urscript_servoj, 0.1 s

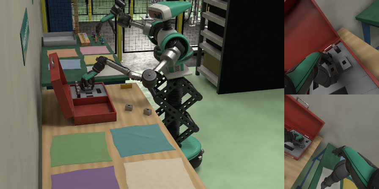R joints 111 29 -62 102 -108 109 -115, 480 -50 375, 0 0 -100, 100 0 0, 96, tips 15 -12 123, 21 106 124, 4 106 125, -13 107 122, -28 104 102. L joints 58 35 -45 90 32 -78 42, 632 192 61, 1 -1 -100, -100 -9 0, 37, tips 15 -21 124, 25 -72 126, 6 -72 125, -10 -43 56, -22 -41 51. Torso joints 228. Base. Camera 697 2283 951, -19 -89 -41, -98 19 2
servoj([1.9370, 0.4992, -1.0806, 1.7870, -1.8903, 1.9045, -1.9998]) # right
rq_move(0) # right
set_thumb([0.015, -0.012, 0.123]) # right
set_index([0.021, 0.106, 0.124]) # right
set_middle([0.004, 0.106, 0.125]) # right
set_ring([-0.013, 0.107, 0.122]) # right
set_little([-0.028, 0.104, 0.102]) # right
servoj([1.0119, 0.6162, -0.7848, 1.5778, 0.5654, -1.3582, 0.7298]) # left
rq_move(158) # left
set_thumb([0.015, -0.021, 0.124]) # left
set_index([0.025, -0.072, 0.126]) # left
set_middle([0.006, -0.072, 0.125]) # left
set_ring([-0.010, -0.043, 0.056]) # left
set_little([-0.022, -0.041, 0.051]) # left
set_torso([0.228])
set_base([0.000, 0.000, 0.0000])

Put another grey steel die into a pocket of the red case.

servoj([1.9373, 0.4995, -1.0802, 1.7880, -1.8900, 1.9049, -1.9992]) # right
servoj([1.0116, 0.6172, -0.7839, 1.5802, 0.5670, -1.3605, 0.7303]) # left
rq_move(197) # left
set_thumb([0.016, -0.029, 0.123]) # left
set_index([0.024, -0.068, 0.125]) # left
set_middle([0.006, -0.068, 0.124]) # left
set_little([-0.021, -0.041, 0.052]) # left
